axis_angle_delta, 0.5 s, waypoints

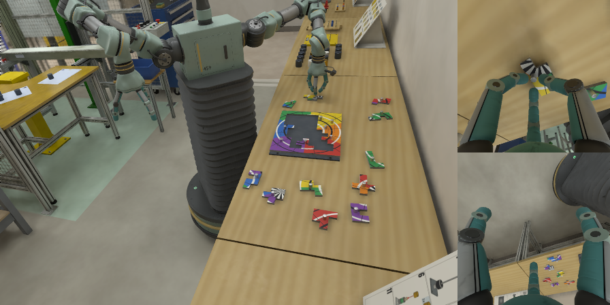R 361 -376 1081, 0 0 -100, 0 100 0, 142, tips 0 -82 147, 71 41 147, -71 41 147. L 188 471 862, 0 0 -100, 75 -66 0, 21, tips 0 18 146, 17 -9 147, -16 -9 146. Base. Camera 1393 -356 1578, -77 21 -60, 34 93 -11

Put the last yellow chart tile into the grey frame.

right position: 0.0 -0.1 0.0
left position: -0.1 0.0 -1.8; gripper: 0.0; thumb: 0.0 -0.7 0.0; index: -0.6 0.4 -0.1; middle: 0.5 0.3 -0.1
base: 0.0 0.0 0.0
